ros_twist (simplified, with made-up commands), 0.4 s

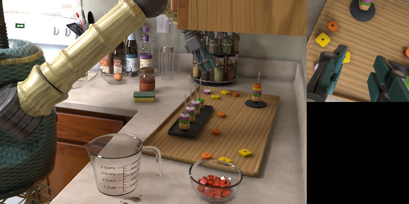R 855 23 1070, 36 -34 -87, -68 -74 1, 45. Base. Camera 76 -1314 1490, 34 87 -36, 93 -37 0

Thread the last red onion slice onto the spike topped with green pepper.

twist: {linear: {x: 0.093, y: 0.117, z: -0.138}, angular: {x: 0.00, y: 0.00, z: 0.00}}
gripper: {position: 0.045}
cmd_vel: {linear: {x: 0.000, y: 0.000}, angular: {z: 0.000}}
